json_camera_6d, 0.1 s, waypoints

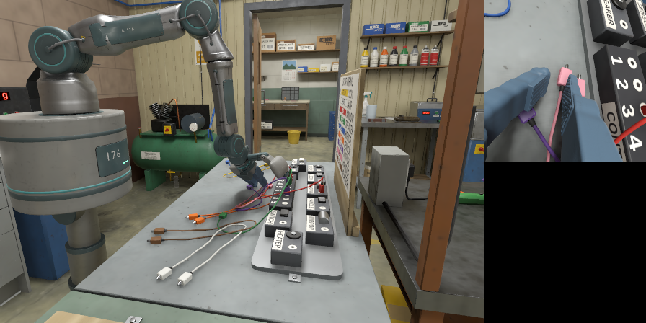R 77 80 1094, 48 52 71, 85 -7 -52, 21. Base. Camera 1237, -2 -97 -25
{"arm": {"position": [0.077, 0.080, 1.094], "rotation": [0.224, -0.850, 0.477, 0.851, -0.068, -0.521], "gripper": 0.021}, "base": [0.000, 0.000, 0.000]}

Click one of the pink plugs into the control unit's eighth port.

{"arm": {"position": [0.077, 0.080, 1.097], "rotation": [0.228, -0.845, 0.483, 0.851, -0.069, -0.521], "gripper": 0.021}, "base": [0.000, 0.000, 0.000]}
